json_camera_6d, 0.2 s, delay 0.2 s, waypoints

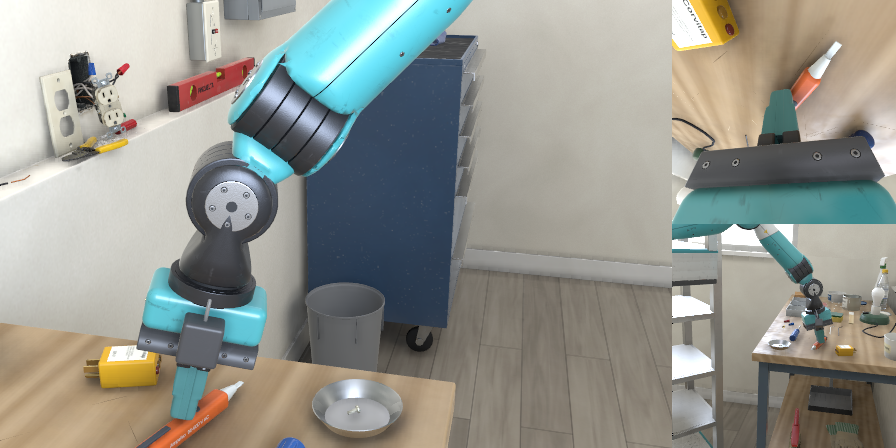R -129 147 631, -26 91 31, 96 21 18, 0. Camera 386, 0 -94 -34
{"arm": {"position": [-0.129, 0.147, 0.631], "rotation": [-0.097, -0.345, 0.934, 0.961, 0.212, 0.178], "gripper": 0.000}}

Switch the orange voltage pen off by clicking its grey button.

{"arm": {"position": [-0.126, 0.118, 0.620], "rotation": [-0.097, -0.346, 0.933, 0.961, 0.210, 0.178], "gripper": 0.000}}
